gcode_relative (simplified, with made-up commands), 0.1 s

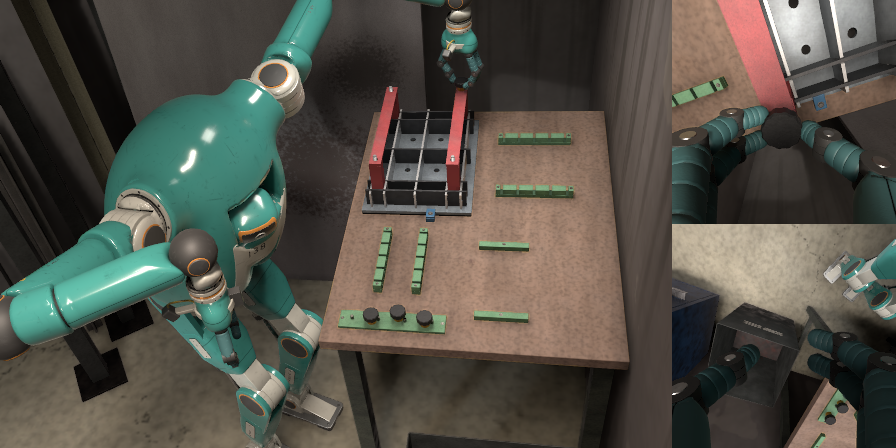R 310 -322 258, 0 0 -100, -68 73 0, 39, tips 0 -29 146, 12 27 147, -12 27 147. L 315 642 171, 0 0 -100, -100 4 0, 24, tips 0 21 145, 12 -20 146, -12 -20 146. Base. Camera 975 -824 1267, -44 57 -69, 86 49 -14

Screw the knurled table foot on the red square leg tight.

T1 G91 G1 X0.0 Y0.0 Z0.0 A0.0 B0.0 C0.0 S39.5
T2 G91 G1 X0.0 Y0.0 Z0.0 A0.0 B0.0 C-11.5 S8.9
T2 M100 (index) 0.0 1.1 -1.0
